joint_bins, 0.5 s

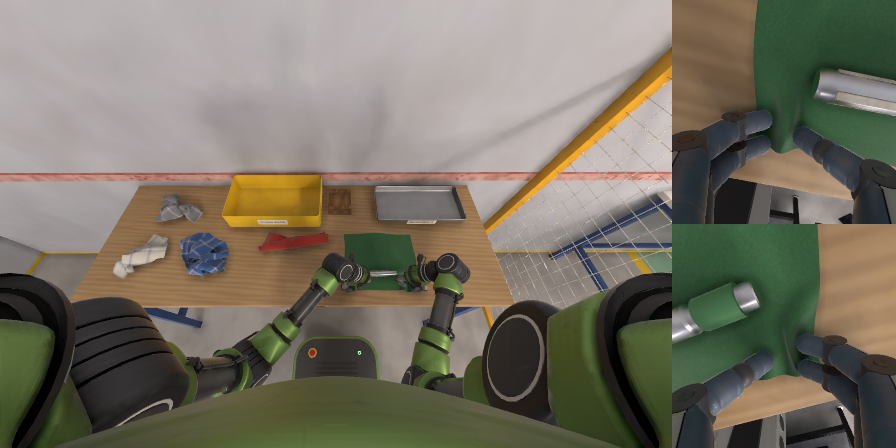R joints 27 -14 107 39 -101 81, 356 -284 14, 0 -1 -100, -22 -97 1, 19, tips 0 -17 142, 12 19 144, -12 18 144. L joints -41 -5 99 27 -65 133, 355 -73 14, 0 1 -100, 14 -99 -1, 17, tips 0 16 142, 12 -18 144, -12 -18 144. Torso joints 740. Base. Head 0 58. Camera 100 0 881, 53 0 -85, 0 -100 0

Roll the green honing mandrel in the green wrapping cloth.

125 128 128 128 130 130 0 128 127 131 128 127 130 128 128 130 127 130 126 128 129 129 0 128 131 132 128 128 130 128 128 130 128 128 128 128 128 128
